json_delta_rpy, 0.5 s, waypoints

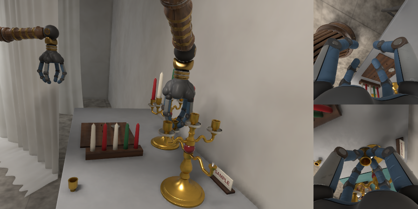R 676 -478 221, 0 1 -100, 2 -100 -1, 23, tips 0 -22 178, 21 -5 178, 6 21 178, -21 5 178. L 471 359 259, 0 0 -100, 66 75 0, 59, tips 0 40 179, 39 0 179, 0 -39 179, -39 0 179. Camera 93 -936 468, 69 68 -24, 71 -69 11

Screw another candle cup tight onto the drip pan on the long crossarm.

{"right": {"position": {"x": 0.8, "y": -0.5, "z": 0.9}, "rotation": {"roll": 0.0, "pitch": 0.1, "yaw": -14.7}, "grip": 0.04, "thumb": {"thumb_x": 0.0, "thumb_y": 14.6, "thumb_z": -8.2}, "index": {"index_x": -18.9, "index_y": 11.9, "index_z": -10.7}, "middle": {"middle_x": -14.0, "middle_y": -20.4, "middle_z": -11.3}, "ring": {"ring_x": 20.8, "ring_y": -13.8, "ring_z": -11.9}}, "left": {"position": {"x": -0.2, "y": 0.0, "z": 0.1}, "rotation": {"roll": -0.1, "pitch": 0.0, "yaw": 0.0}, "thumb": {"thumb_x": 0.0, "thumb_y": 0.9, "thumb_z": 0.0}, "index": {"index_x": -0.1, "index_y": 0.0, "index_z": 0.0}, "middle": {"middle_x": 0.0, "middle_y": 0.1, "middle_z": 0.0}, "ring": {"ring_x": 0.1, "ring_y": 0.0, "ring_z": 0.1}}}
